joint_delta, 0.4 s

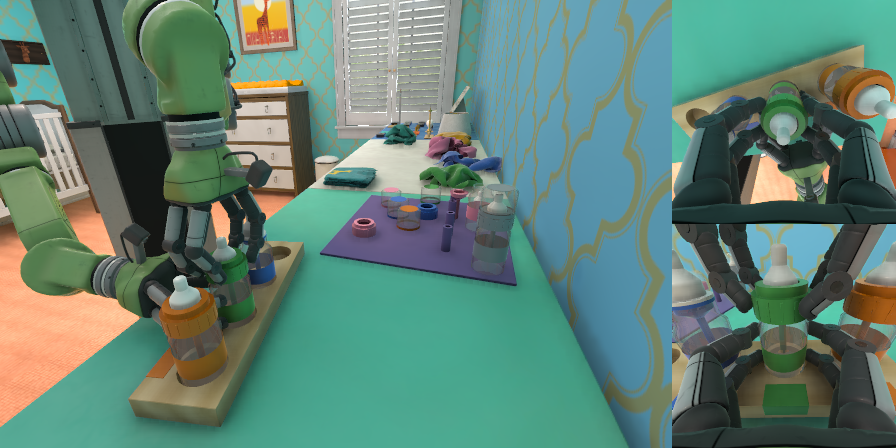R joints -23 -8 38 33 -80 46 134, 527 150 59, 51 85 -14, 86 -51 -1, 46, tips 18 -31 146, 18 31 146, -18 31 146, -18 -31 146. L joints -5 3 40 67 56 -142 -169, 530 156 116, 1 0 -100, 65 -76 0, 40, tips 19 28 146, 18 -28 146, -18 -28 146, -18 28 146. Torso joints 715. Base. Camera 925 160 322, -85 33 -40, 38 92 -5

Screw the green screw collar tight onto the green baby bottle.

R500500500500500501500485t500525492i500464486m500464486r500536486 L499468577431467542913515t499508500i500492500m500494500r500509500 B500500500
